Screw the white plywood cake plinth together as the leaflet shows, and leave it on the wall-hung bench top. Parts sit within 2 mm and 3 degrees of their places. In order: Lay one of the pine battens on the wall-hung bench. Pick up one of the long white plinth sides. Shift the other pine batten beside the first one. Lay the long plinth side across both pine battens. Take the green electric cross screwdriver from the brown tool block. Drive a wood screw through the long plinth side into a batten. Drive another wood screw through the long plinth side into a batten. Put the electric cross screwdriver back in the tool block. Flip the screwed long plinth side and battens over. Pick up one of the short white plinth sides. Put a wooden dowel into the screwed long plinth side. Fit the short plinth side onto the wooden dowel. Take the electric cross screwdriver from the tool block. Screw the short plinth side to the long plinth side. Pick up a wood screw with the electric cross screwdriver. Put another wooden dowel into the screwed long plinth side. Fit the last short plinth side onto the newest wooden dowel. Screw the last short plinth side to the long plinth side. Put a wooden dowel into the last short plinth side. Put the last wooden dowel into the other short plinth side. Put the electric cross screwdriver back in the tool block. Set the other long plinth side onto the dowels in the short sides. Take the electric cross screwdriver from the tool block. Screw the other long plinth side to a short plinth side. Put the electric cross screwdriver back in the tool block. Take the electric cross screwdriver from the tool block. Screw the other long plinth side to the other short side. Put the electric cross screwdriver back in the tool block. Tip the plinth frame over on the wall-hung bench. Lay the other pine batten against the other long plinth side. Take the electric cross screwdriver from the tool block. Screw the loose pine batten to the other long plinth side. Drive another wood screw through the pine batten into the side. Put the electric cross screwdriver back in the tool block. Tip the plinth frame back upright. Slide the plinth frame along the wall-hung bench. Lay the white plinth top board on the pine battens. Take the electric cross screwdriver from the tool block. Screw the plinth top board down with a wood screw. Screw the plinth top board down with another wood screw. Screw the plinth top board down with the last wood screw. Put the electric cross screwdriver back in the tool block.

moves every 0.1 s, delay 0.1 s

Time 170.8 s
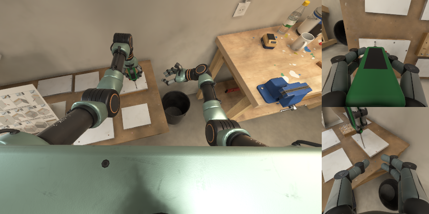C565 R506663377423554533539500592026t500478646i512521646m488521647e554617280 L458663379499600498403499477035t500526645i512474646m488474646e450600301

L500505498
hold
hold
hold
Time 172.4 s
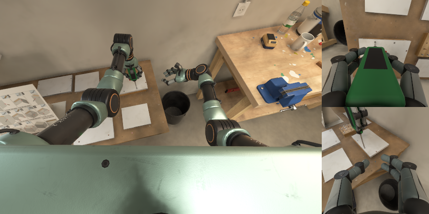C565 R506663377423554533539500592026t500478646i512521646m488521647e554617280 L458663379499600498403499477035t500526645i512474646m488474646e450600301

hold
L499507499
hold
L499507498
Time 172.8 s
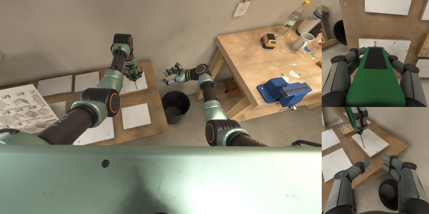C565 R506663377423554533539500592026t500478646i512521646m488521647e554617280 L458663380499600498403499476035t500526645i512474646m488474646e450599302

hold
hold
hold
hold
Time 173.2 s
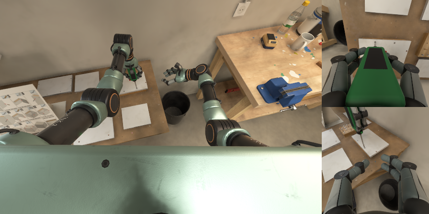C565 R506663377423554533539500592026t500478646i512521646m488521647e554617280 L458664379500600498403499476035t500526645i512474646m488474646e450599302

L500507498
L500509498
L500512498
L499515498
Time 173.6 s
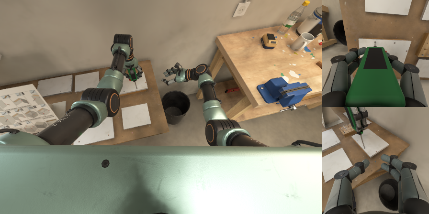C565 R506663377423554533539500592026t500478646i512521646m488521647e554617280 L458664380499600498403499476035t500526645i512474646m488474646e450599302

L499517498
L499519498
L499520498
L499521498
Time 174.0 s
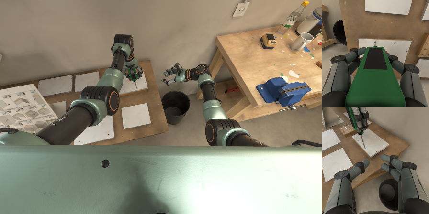C565 R506663378423554533539499592026t500478646i512521646m488521647e554617282 L458664381499600498403499476035t500526645i512474646m488475646e450598304

hold
L498521497
L498521497
L498521497
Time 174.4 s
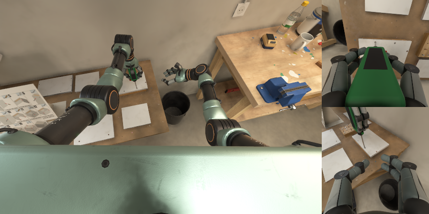C565 R506663378423554533539499592026t500478646i512521646m488521647e554617282 L458665381499600498403499476035t500526645i512474646m488475646e450598305

L499522497
hold
hold
hold
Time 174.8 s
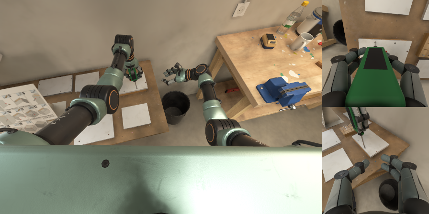C565 R506663378423554533539499592026t500478646i512521646m488521647e554617282 L458665381499600498403499476035t500526645i512474646m488475646e450598305

L498522497
hold
hold
hold
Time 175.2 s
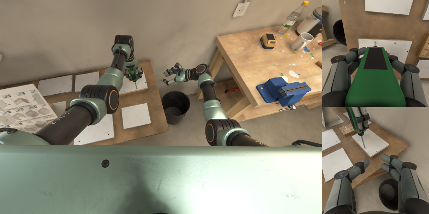C565 R506663378423554533539499592026t500478646i512521646m488521647e554617282 L458665381499600498403499476035t500526645i512474646m488475646e450597305

L498522497
hold
hold
hold
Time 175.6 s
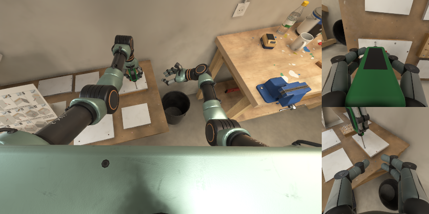C565 R506663378423554533539499592026t500478646i512521646m488521647e554617282 L458666381499600498403499476035t500526645i512474646m488475646e450597305

L499522497
hold
hold
hold
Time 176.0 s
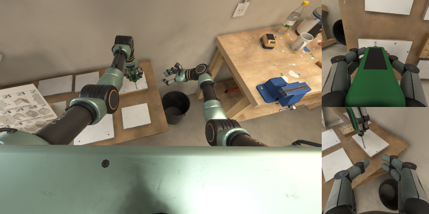C565 R506663378423554533539499592026t500478646i512521646m488521647e554617282 L458666381499600498403499476035t500526645i512474646m488475646e450597305

L498521497
L498522497
hold
hold
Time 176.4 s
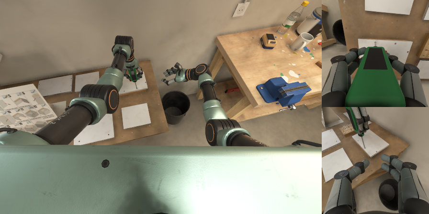C565 R506663378423554533539499592026t500478646i512521646m488521647e554617282 L458666381499600498403499476035t500526645i512474646m488475646e450597305

hold
hold
hold
hold
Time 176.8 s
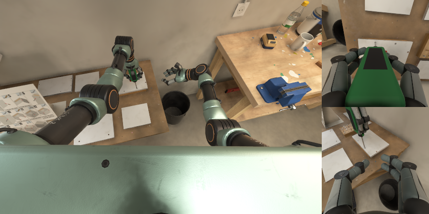C565 R506663378423554533539499592026t500478646i512521646m488521647e554617282 L458667381499600498403499476035t500526645i512474646m488475646e450597305

hold
hold
L498520497
L499521496
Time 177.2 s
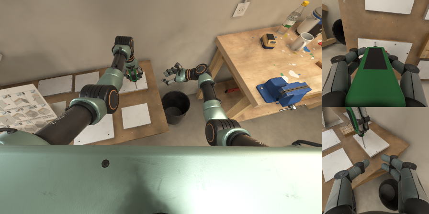C565 R506663378423554533539499592026t500478646i512521646m488521647e554617282 L458667381499600498403499475035t500526645i512474646m488475646e450597305

L499522496
hold
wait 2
L498523496
hold
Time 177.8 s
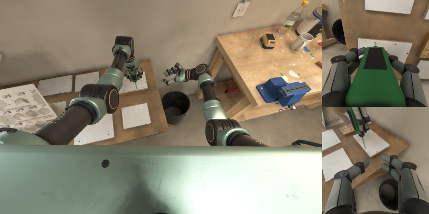C565 R506663378423554533539499592026t500478646i512521646m488521647e554617282 L458667382499600499403499475035t500526645i512474646m488475646e450597305

hold
L498514496
L498504495
L499489496
L498474494501501499500
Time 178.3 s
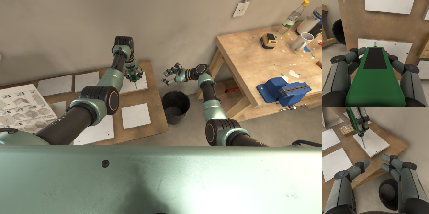C565 R506663378423554533539500592026t500478646i512521646m488521647e554617281 L458666380499600498403499476035t500526645i512474646m488475646e450599302

L494469485504497499500
L490477474506493499500
L487485470506491499500
L485486468508490499500
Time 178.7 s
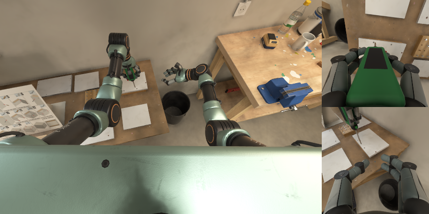C565 R506663376423555532539500592026t500478646i512521646m488521647e554617278 L456657373501600503404502471035t500526645i512474646m488474646e450608292

L482487465509489498500
L481488462509489498500
L481487461510489499500
L483487462509491499500
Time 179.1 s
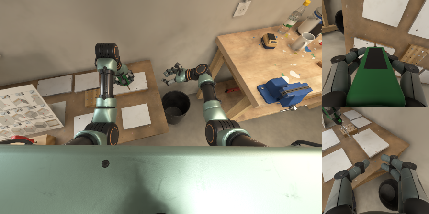C565 R507663377423554532539500592026t500478646i512521646m488521647e554617279 L448652357502598518411510456035t500526645i512474646m488474646e446622269

L486489469508493499500
L489492477506495500500
L493494485503496500500
L496496492502498500500
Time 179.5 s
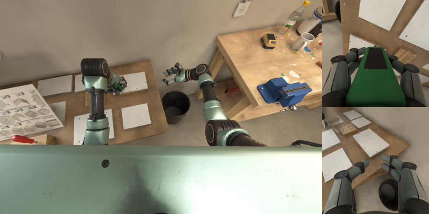C565 R507663377423554532539500592026t500478646i512521646m488521647e554617280 L442648347501596528415515449035t500526645i512474646m488474646e442626259

L499498496
L501498498500500500500
hold
hold
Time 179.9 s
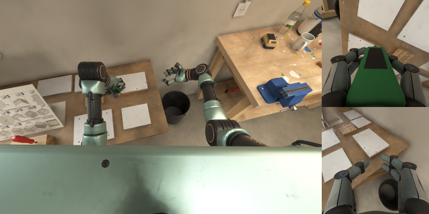C565 R507663377423555532539500592026t500478646i512521646m488521647e554617279 L441648345500595530416516448035t500526645i512474646m488474646e441627255

hold
L500499499
L500500499
hold
hold
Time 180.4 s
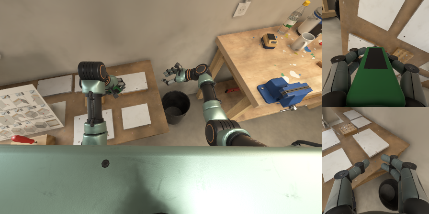C565 R507663377423555532539500592026t500478646i512521646m488521647e554617279 L441648345500596529416516448035t500526645i512474646m488474646e441626256

hold
B501500503
B502501511
B505502522
B508504534
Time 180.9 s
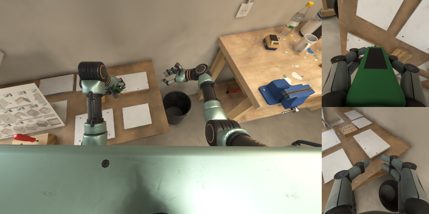C565 R506663377423554532539500592026t500478646i512521646m488521647e554617279 L441648345500596530416516448035t500526645i512474646m488474646e440627256

B511505546
B512506555
B514507563
L499498498 B515508570
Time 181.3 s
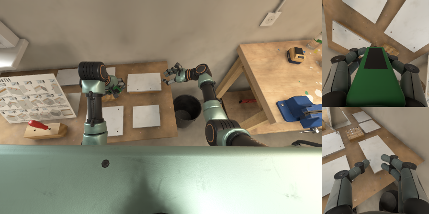C565 R506664377423554532539500592026t500478646i512521646m488521647e556617277 L441648345500596529416516448035t500526645i512474646m488474646e442626256

B516508575
B517508578
B517508578
B517508577
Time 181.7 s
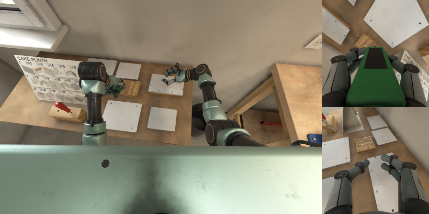C565 R507663377423555532539500592026t500478646i512521646m488521647e556617277 L441648345500596529416516448035t500526645i512474646m488474646e442627256

B517508577
B516508571
B514507562
B512506554
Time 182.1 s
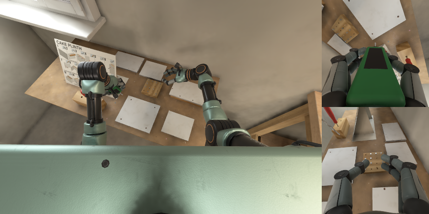C565 R507664377423555532539500592026t500478646i512521646m488521647e555617279 L441648345501596529416517448035t500526645i512474646m488474646e441626255

B510505546
B507503533
B504502521
B502501510
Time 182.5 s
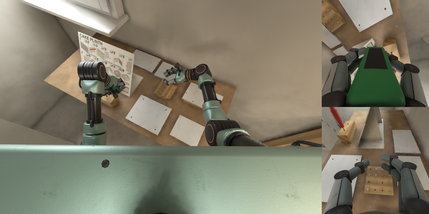C565 R507664377423555532539500592026t500478646i512521646m488521647e555617278 L441648345501596529416517448035t500526645i512474646m488474646e441627255

hold
hold
hold
hold
